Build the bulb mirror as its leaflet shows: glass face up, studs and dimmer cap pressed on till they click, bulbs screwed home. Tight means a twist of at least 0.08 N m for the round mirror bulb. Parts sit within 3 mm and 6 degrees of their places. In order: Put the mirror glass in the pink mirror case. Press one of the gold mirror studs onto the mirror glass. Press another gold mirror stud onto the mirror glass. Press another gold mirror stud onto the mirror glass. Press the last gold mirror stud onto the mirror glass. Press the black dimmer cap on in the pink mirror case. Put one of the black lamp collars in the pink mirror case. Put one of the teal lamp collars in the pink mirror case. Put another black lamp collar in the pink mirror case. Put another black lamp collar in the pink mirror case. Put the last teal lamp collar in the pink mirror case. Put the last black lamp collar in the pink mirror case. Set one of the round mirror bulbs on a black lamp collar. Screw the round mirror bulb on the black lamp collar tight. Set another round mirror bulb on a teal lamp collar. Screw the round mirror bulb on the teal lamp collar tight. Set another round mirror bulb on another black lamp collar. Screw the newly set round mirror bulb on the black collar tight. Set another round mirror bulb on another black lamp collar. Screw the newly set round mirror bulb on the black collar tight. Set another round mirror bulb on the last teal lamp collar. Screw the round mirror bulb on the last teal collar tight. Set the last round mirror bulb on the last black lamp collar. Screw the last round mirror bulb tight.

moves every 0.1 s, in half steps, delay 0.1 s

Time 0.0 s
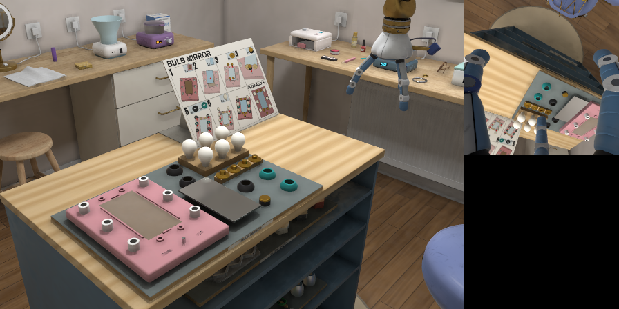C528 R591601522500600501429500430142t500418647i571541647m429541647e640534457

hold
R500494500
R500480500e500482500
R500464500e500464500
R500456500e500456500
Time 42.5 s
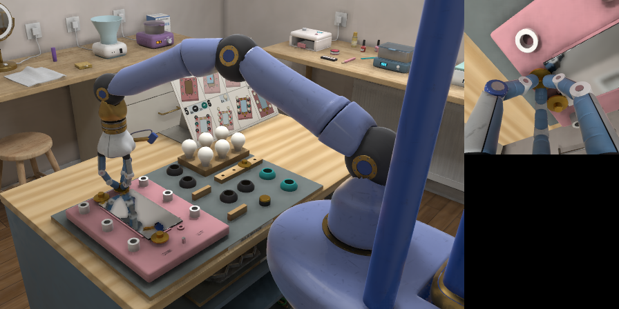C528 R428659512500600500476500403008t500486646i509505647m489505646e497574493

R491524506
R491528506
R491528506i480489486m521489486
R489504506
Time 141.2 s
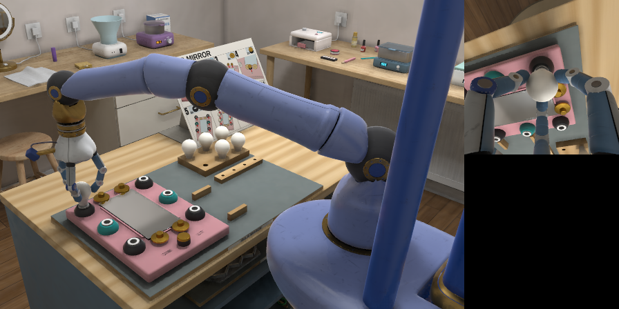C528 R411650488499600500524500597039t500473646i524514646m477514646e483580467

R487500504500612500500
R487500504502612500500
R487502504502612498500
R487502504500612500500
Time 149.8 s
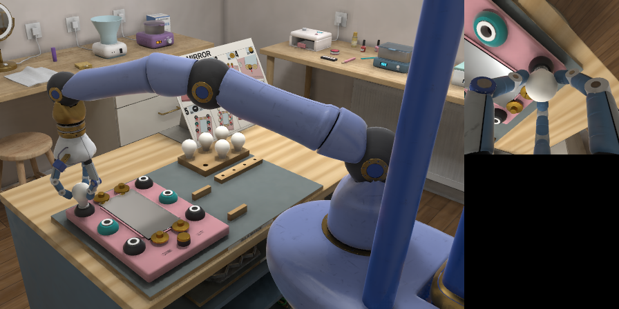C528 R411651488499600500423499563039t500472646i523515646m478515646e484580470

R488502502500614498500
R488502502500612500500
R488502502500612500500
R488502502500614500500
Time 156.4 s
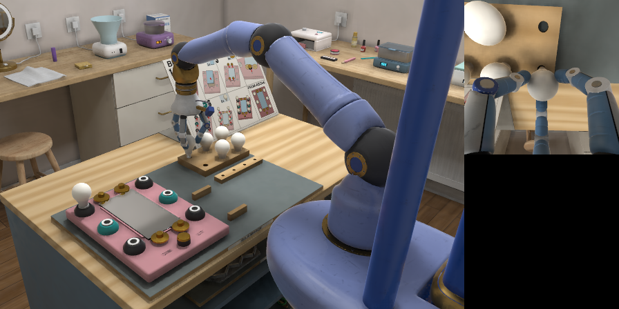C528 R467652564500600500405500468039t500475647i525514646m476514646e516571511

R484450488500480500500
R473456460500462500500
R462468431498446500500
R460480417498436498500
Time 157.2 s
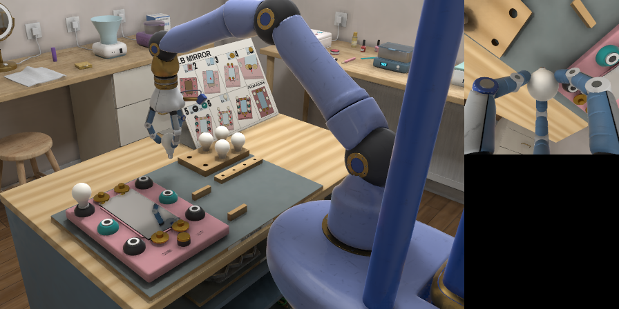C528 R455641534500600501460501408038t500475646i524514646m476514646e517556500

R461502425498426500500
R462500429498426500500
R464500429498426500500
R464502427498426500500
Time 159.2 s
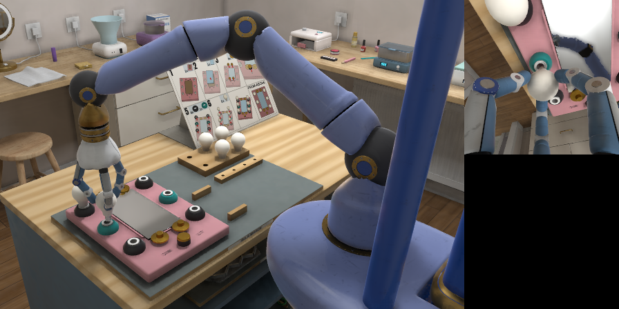C528 R429645471501600500600499492038t500475646i524514646m476514646e501561486

hold
R492500501
R490500502
hold
hold
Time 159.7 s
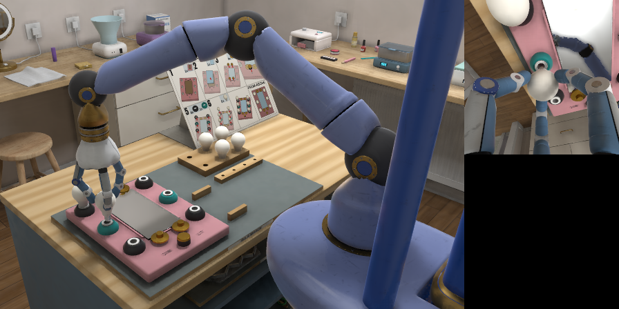C528 R429645470501600499600499492038t500475646i524514646m476514646e501561486

hold
R494504503
R492508503
R490510502
R492510501
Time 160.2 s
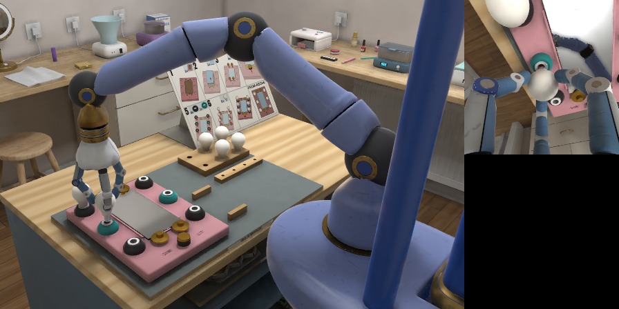C528 R429645471501600499600499492038t500475646i524514646m476514646e500561486

R494510503
R494510503
R494510501
R494510501
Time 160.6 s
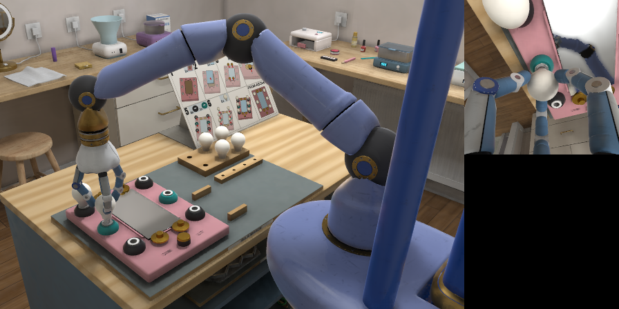C528 R429647471501600500600499492038t500475646i524514646m476514646e500562486

R494508501
hold
R494506501500500500500
hold
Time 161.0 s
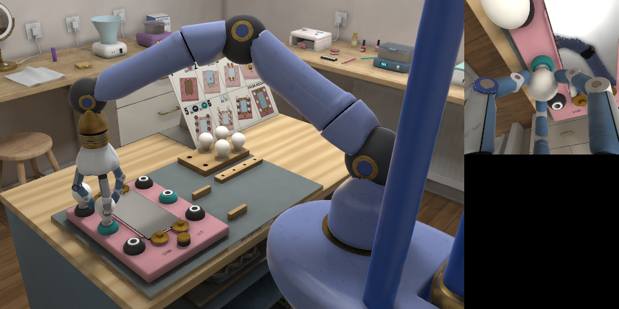C528 R428648471500600500600500492038t500475647i524514646m476514646e500563486

R496504503
hold
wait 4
R494504501500548500500
R494504503502596500500
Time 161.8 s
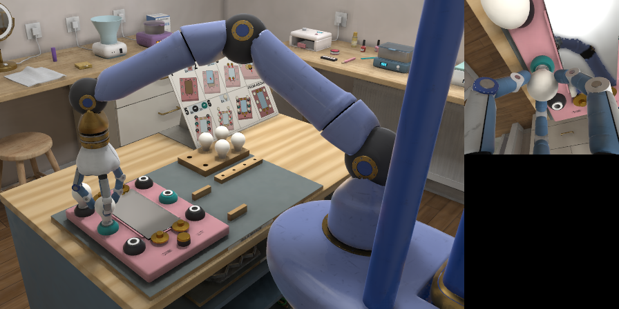C528 R429648471500600500597500478038t500475647i524514646m476514646e500562485

R496504503500612500500
R496504503500612500500
R496504503500612498500
R496504503500614498500
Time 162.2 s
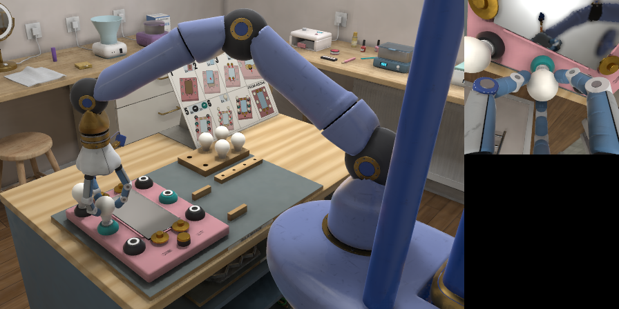C528 R429649471500600500547500412038t500475647i524514646m475513646e499558480

R496504503502614500500i491493496m511495496
R498504500502612500500
R498504500500612500500
R496504501500614500500
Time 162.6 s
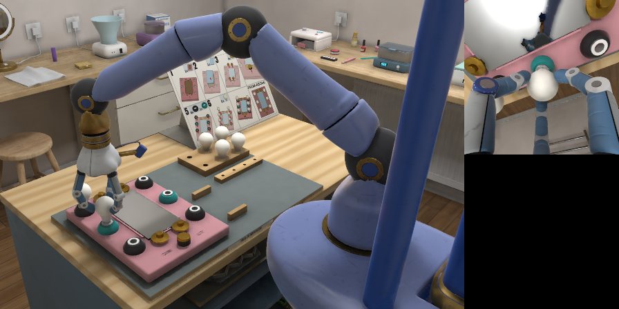C528 R429649471500600500464500407038t500475647i524513646m476514646e499556474

R496504501500614498500
R496504501500612498500
R496504501500612500500
R496504499502612500500i489494496m510493496
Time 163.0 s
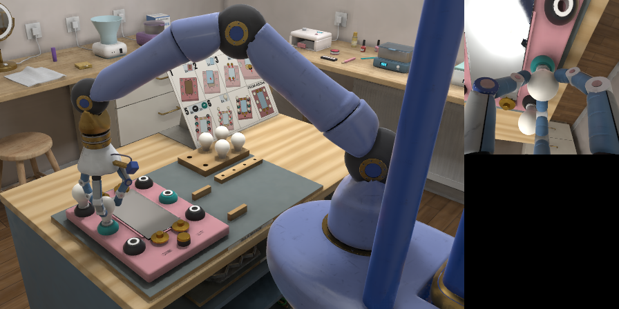C528 R429649471500600500406500467038t500475647i525513646m476515646e498554468

R496504499502612498500
R494504499500612500500
R494504501500612500500
R494504501502614500500
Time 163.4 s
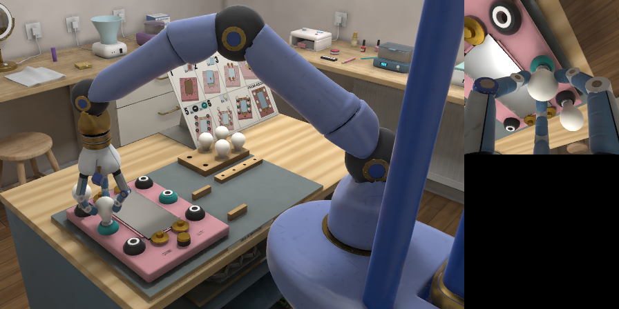C528 R429649470500600500413500550038t500475647i525514646m476514646e497554462

R492504501502614500500
R492504501502612500500
R492504501500612500500
R492504503500612500500
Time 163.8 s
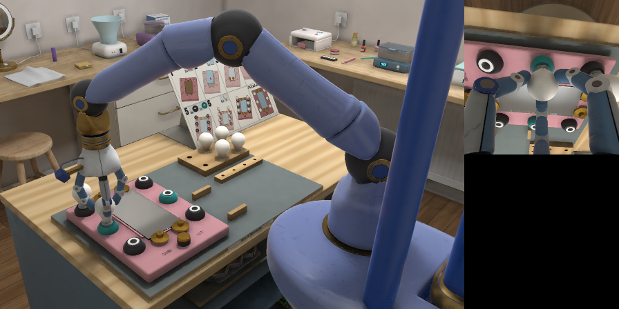C528 R429649470500600500482500598038t500475647i525514646m476514646e495555456

R492504503502612500500
R492504503502612500500
R492504503502612500500
R493504505502614500500
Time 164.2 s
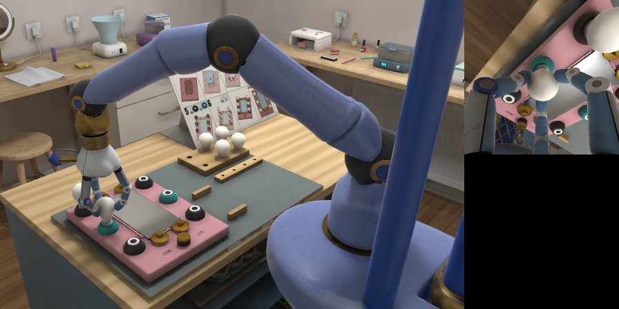C528 R429649470500600500554500584038t500475647i525513646m476514646e494556451

R493504505502614500500
R493504505502612500500
R495504505500612500500
R495504505500604500500
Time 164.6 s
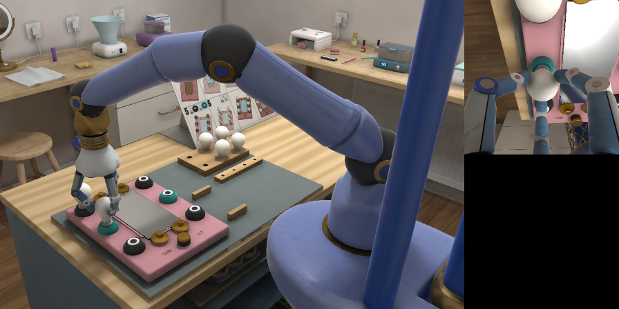C528 R429649470500600500600500503038t500475647i524514646m476514646e492558444

R495504505502564500500
R495504505502522498500
hold
R494504503500500500500
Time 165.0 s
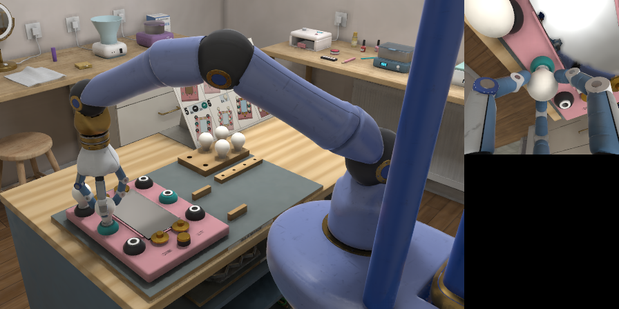C528 R429649470500600500597500474038t500475647i524514646m475514646e492560442

hold
hold
R494504503500502498500t500507497i493496497m508495497
R494504503500504500500t500502499i497499499m503498499
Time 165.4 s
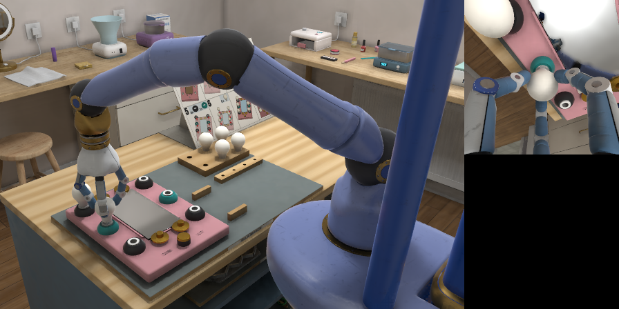C528 R429649470500600500596500473038t500475647i524514646m475514646e492559442

R494504503502504500500t500499500i501500500m499500500
R494502501502500500500i501500500m499501500
R494504501500486500500t500498500i502501500m499501500
R496504501500468500500t500498500i502501500m498501500
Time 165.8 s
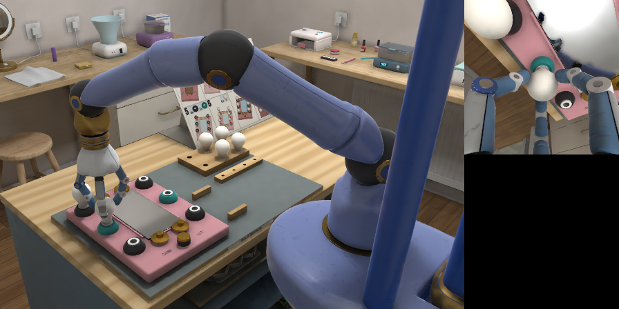C528 R429649470500600500597500475042t500473647i526515646m474514646e492559442

R498502500500436498500t500492500i505503500m495503500
R496502503500406498500t500491499m495503500
R494502503500392500500m498502500
R494502503498388500500t500498500
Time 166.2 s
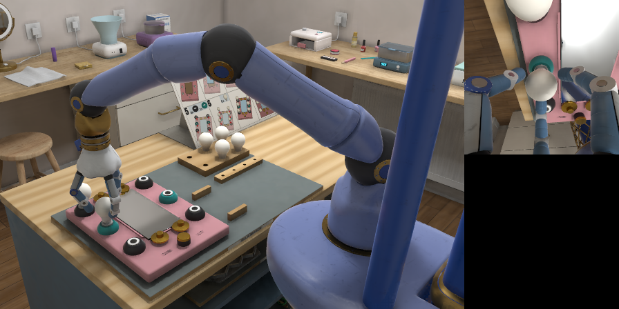C528 R429650470500600500593500538055t500464646i530517646m469517646e493557446

R494502501498388500500
R492500501500388500500
R494502501500390500500t500501500
R494502503498390498500
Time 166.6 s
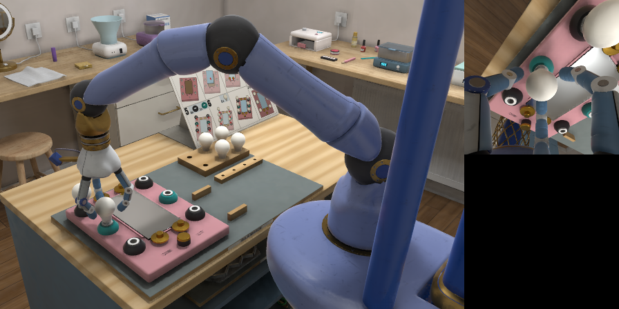C528 R429649470500600501532500595055t500464647i531518646m470517646e494555452

R494502503498388498500
R494502503498388500500
R496502501498390500500
R496502501500390500500
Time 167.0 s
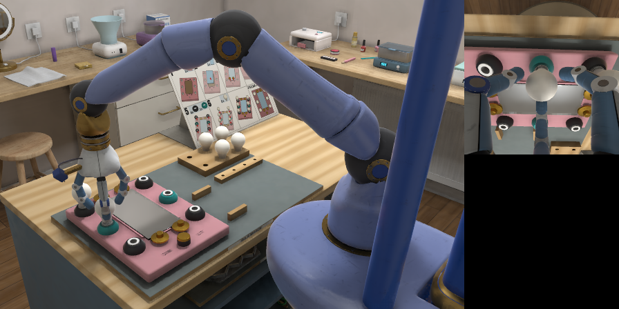C528 R429649470500600500450500586054t500465646i531518646m470517646e495555459

R494502503500390500500
R494502503498390498500
R494504503498388498500
R494504501498388500500
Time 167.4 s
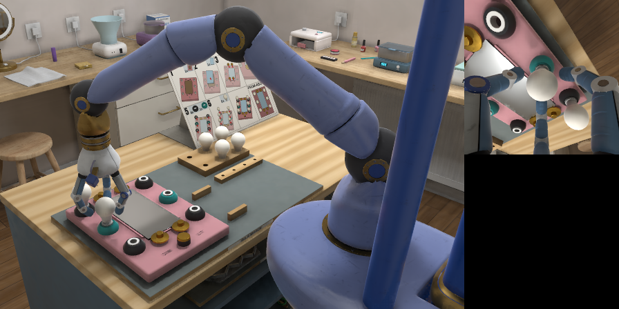C528 R429649470500600500405500530054t500465646i531518646m470517646e496554463

R494502501498390500500
R494502501500390500500
R494502501500390500500
R496502501498388498500e529468503
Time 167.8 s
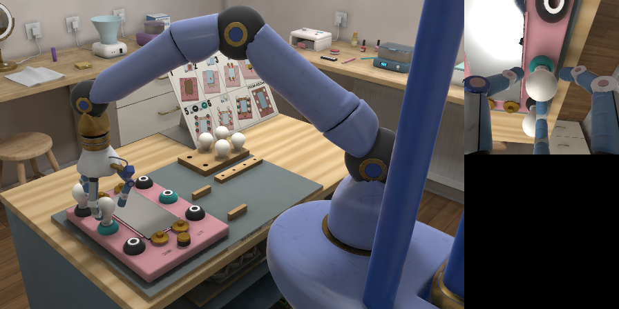C528 R429649470500600500421500439054t500465646i531518646m470517646e498555471

R496502501498388498500
R494502501500390500500
R494502501500390500500
R494502501498388500500
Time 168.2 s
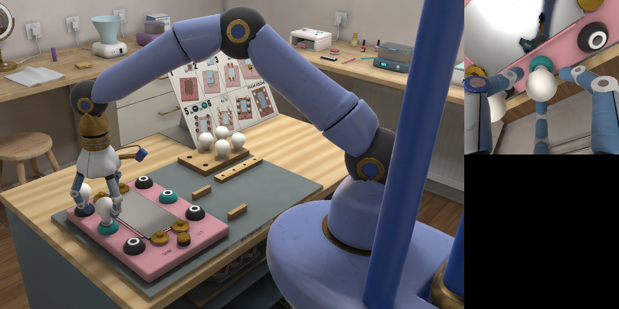C528 R429649470500600501493501400054t500465646i531518646m470517646e498557476

R494502501498388500500
R494502501498390500500
R494502501498390500500
R494502503500388500500
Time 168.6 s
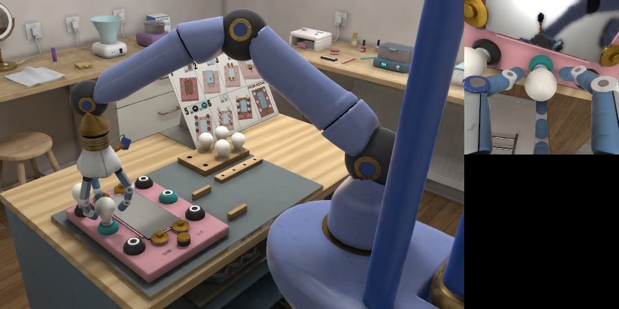C528 R429649470500600500571500429054t500465646i531518646m470517646e499560482

R494502503500388500500
R492500501498398500500
R494502501498436500500
R494502501
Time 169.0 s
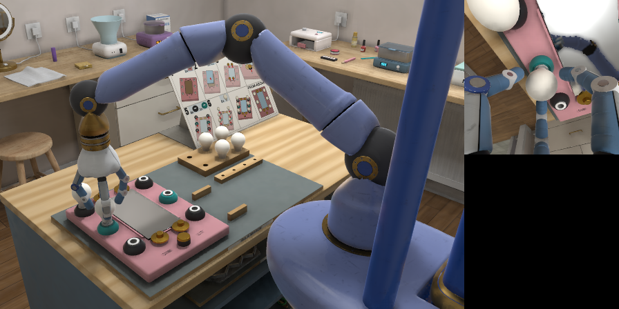C528 R429649470500600500600500491054t500465646i531518646m470517646e500562486

hold
hold
R494502503500504500500t500505500i497498500m504498500
R494502501500506500500
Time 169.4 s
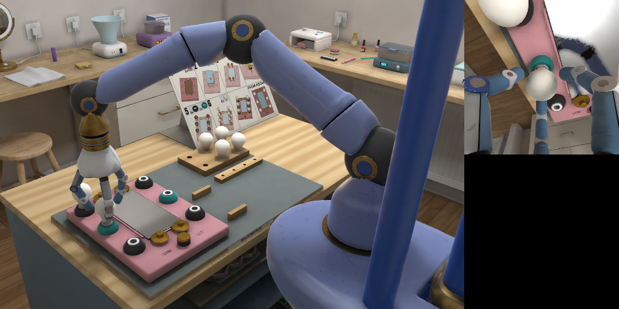C528 R429650470500600500600500492053t500466646i530518646m470517646e500562486

R494500501t500505500m504498500
Rt500505500i497498500m504498500
Rt500505500i497498500m504498500
R494502501500508500500t500499500m504498500
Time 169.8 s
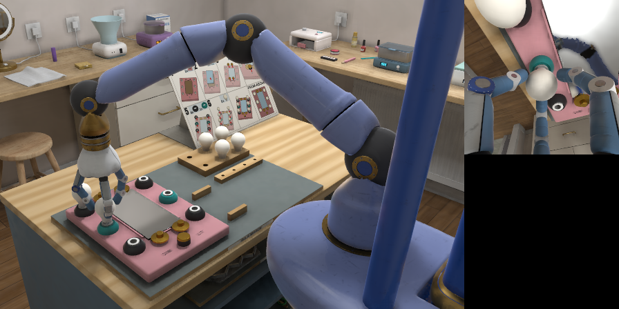C528 R429649470500600500599500490043t500471647i526515646m475514646e500562486

R494502501500548500500t500499500i497498501m504498500
R494502503500590500500t500502500i500500501m500499500
R494502503500610500500t500508498i494497498m506496497
R494502503500612500500t500513496i488494495m513492494
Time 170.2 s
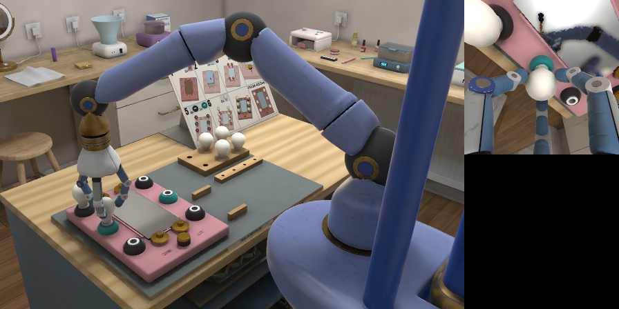C528 R429649470500600500578500437041t500471647i525514647m476514647e499560482

R494502501500612500500t500515495i484491493m517490492
R494502501500612498500
R496502501500612498500
R496502501502612500500t500513495
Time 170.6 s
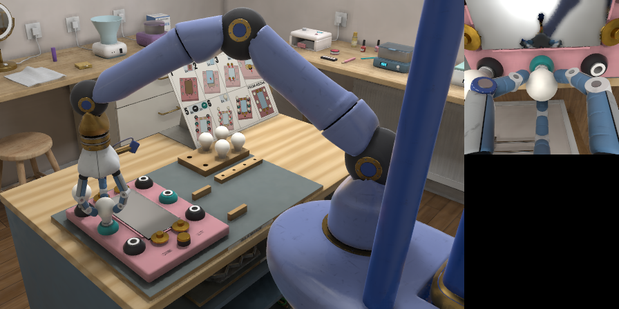C528 R429650471500600500504500400038t500473647i524513646m477514646e499557477

R496502501502612500500
R494502501500612500500
R494502501500612500500
R496502501500612498500
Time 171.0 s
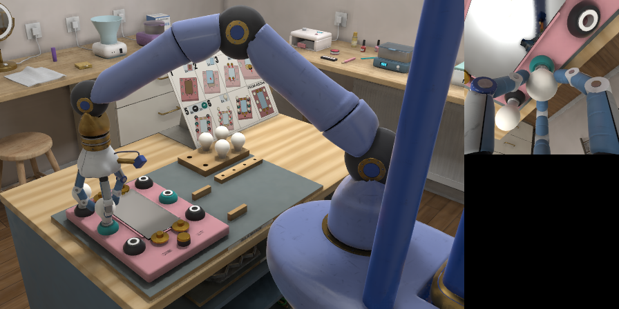C528 R429650471500600500427500432038t500473647i524513646m477514646e498555470

R496502501500612498500
R494502501502612500500
R494502501502612500500
R494502501500612500500
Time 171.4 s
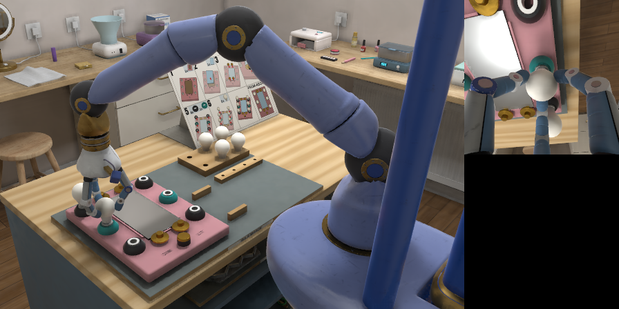C528 R429650470500600500401500511038t500473647i524513646m477514646e496555464

R494502501500612500500
R494502501502612500500i485493494
R494502501502612500500
R494502503502612500500
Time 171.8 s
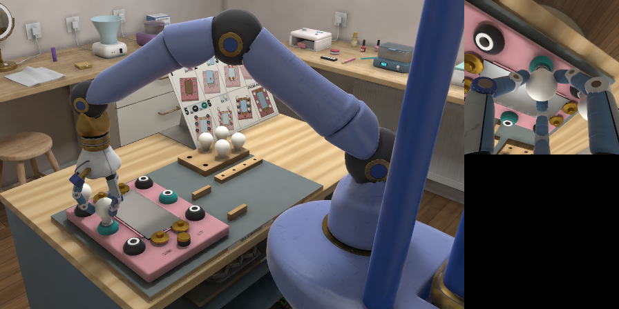C528 R429650470500600500435500576038t500473646i524514646m477514646e496555460

R494502503502612500500
R494502503502612500500
R494502503500612500500
R494502503502612500500
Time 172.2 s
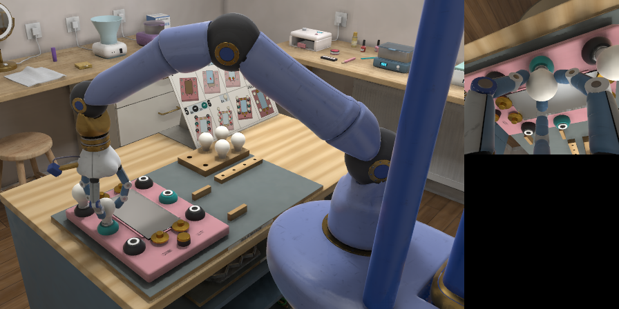C528 R429650470500600500525500597038t500473646i524514646m477514646e494556453

R494502503502612500500
R494502503502612500500
R494502503502612500500
R494502503502612500500
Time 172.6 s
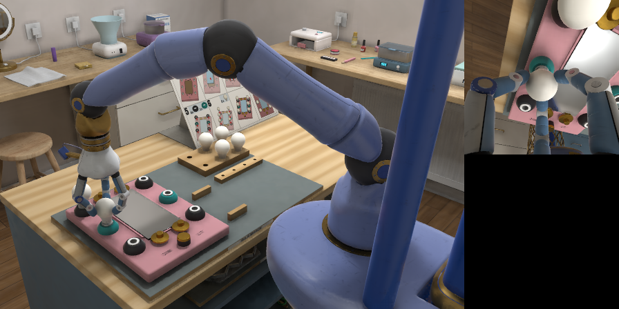C528 R429650470500600500584500553038t500473646i524514646m477514646e493557448

R494502503502612500500
R494500503502604500500
R494500503502564500500
R494500503500522500500
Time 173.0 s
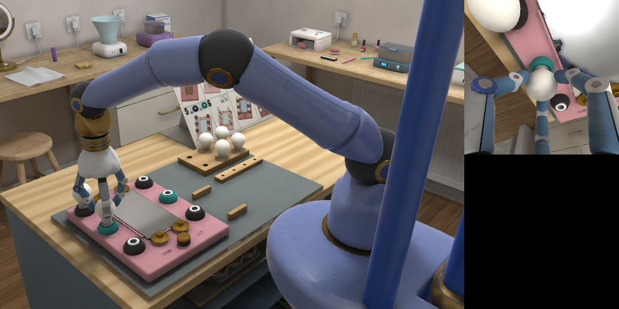C528 R429650470500600500597500476038t500473646i524514646m477514646e492559442

R494500503500504500500t500511496i488494495m514492494
Rt500510496i490495496m513493495
Rt500508497i492496497m510494496
R494500503500502500500t500503499i497499499m504498499
R496500501500506500500t500499500i501500500m499500500
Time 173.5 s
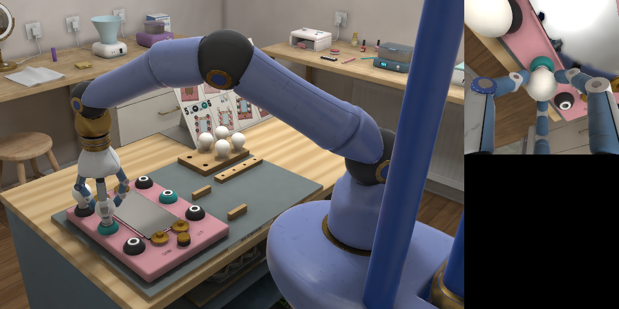C528 R429650470500600500596500474039t500473646i524514646m477515646e492559442

Rt500498500i501500500m499500500
R494502501502498498500t500498500i501501500m498500500
R494502503502486498500t500498500i502502500m498501500
R494502503500470500500t500495500i504503500m495503500
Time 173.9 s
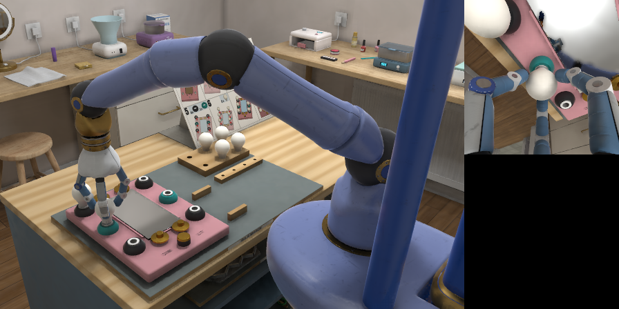C528 R429650470500600500596500473043t500470647i525515646m475515647e492559442

R494502503498436500500t500495500
R494502503500404500500m496502500
R494502503500392500500i502501500m498500500
R494502503500390500500
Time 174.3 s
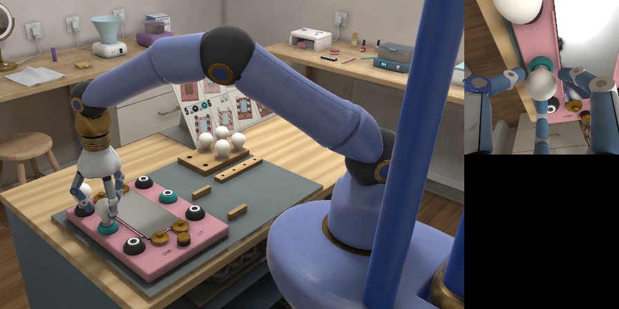C528 R429650470500600500598500518052t500466647i529517646m471518647e492558445

R494502503498388500500
R494502501498388500500
R494502501500390500500
R494502501500390498500
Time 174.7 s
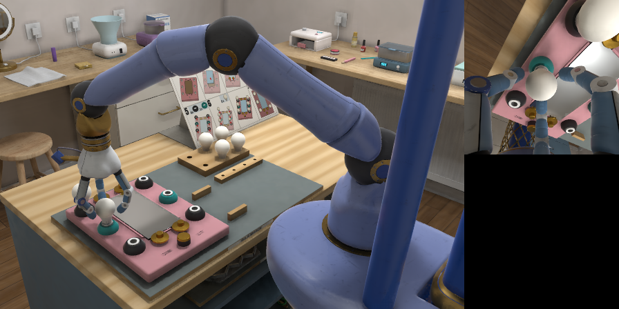C528 R429650470500600500542500591054t500465647i530518646m470517647e494555452

R494502503500390498500
R494502503498390500500
R496502503498388500500
R494502503498388500500
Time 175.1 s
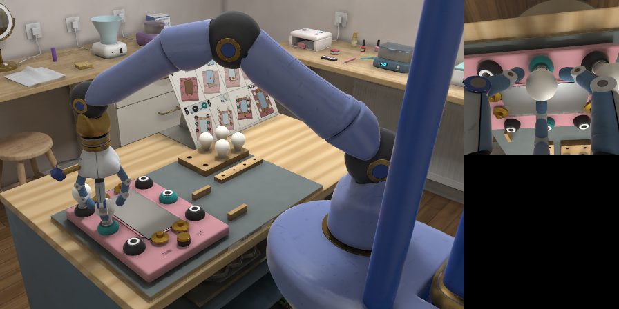C528 R429650470500600500460500591054t500465647i530518646m470517647e495555459

R494502503500390498500
R494502501500390498500
R494502501498390500500
R494504503498390500500
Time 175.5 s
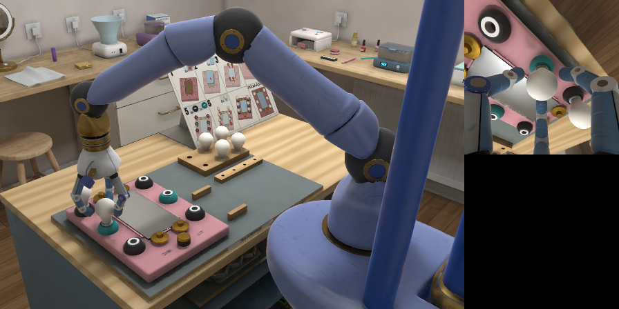C528 R429650470500600500405500530054t500465647i530518646m470517647e497555465

R496502503500388498500
R494502501500388498500
R494502501498390500500
R494502501498390500500
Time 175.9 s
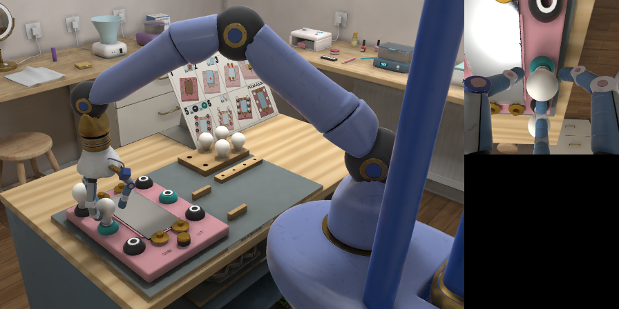C528 R429650471500600501415500448054t500465647i530518646m470517647e498556471

R494502501498388500500e527468504
R494504501498388498500
R496502503500390500500
R494502503500390500500
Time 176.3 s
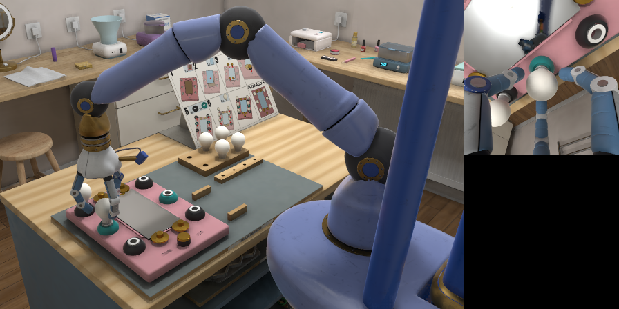C528 R429650471500600500473500404054t500465647i530518646m470517647e498557475

R494502501498388500500
R494502501498388500500
R494500501500390500500
R494502501500390500500
